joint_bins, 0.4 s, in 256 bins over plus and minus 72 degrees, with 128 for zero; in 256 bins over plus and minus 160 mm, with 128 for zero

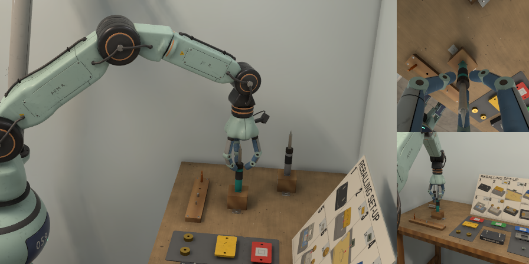R joints -22 38 69 -4 64 95, 550 225 931, 0 -1 -100, 33 -94 1, 27, tips 0 -22 146, 20 9 146, -17 13 146. Torso joints 233. Base. Camera 653 -1252 1696, -14 90 -41, 99 16 2

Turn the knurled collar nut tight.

128 128 128 128 128 128 38 128 131 128 125 126 128 130 125 128 128 128 128 128
